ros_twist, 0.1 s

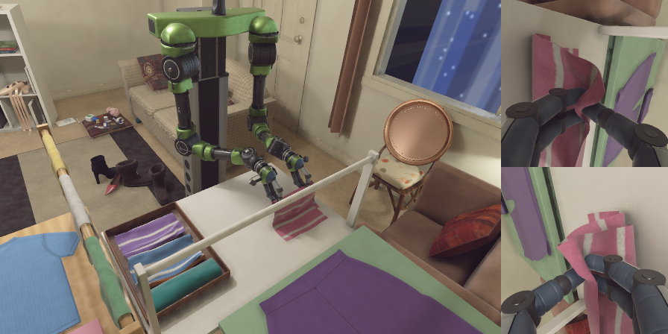R 624 -56 117, 78 -1 -63, -63 7 -78, 0, tips 0 -6 143, 12 8 145, -12 10 145. L 626 103 118, 78 0 -63, 63 0 78, 0, tips 0 6 142, 12 -6 145, -12 -6 145. Base. Camera 1304 -770 1004, -63 50 -59, 60 80 5

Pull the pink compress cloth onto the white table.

right_twist: {linear: {x: -0.086, y: -0.001, z: -0.075}, angular: {x: 0.01, y: 0.05, z: -0.03}}
right_gripper: {position: 0.000}
right_thumb: {thumb_x: 0.000, thumb_y: 0.000, thumb_z: 0.000}
right_index: {index_x: 0.000, index_y: 0.000, index_z: 0.000}
right_middle: {middle_x: 0.000, middle_y: 0.000, middle_z: 0.000}
left_twist: {linear: {x: -0.092, y: 0.003, z: -0.080}, angular: {x: 0.02, y: 0.08, z: 0.00}}
left_gripper: {position: 0.000}
left_thumb: {thumb_x: 0.000, thumb_y: 0.000, thumb_z: 0.000}
left_index: {index_x: 0.000, index_y: 0.000, index_z: 0.000}
left_middle: {middle_x: 0.000, middle_y: 0.000, middle_z: 0.000}
cmd_vel: {linear: {x: 0.000, y: 0.000}, angular: {z: 0.00}}
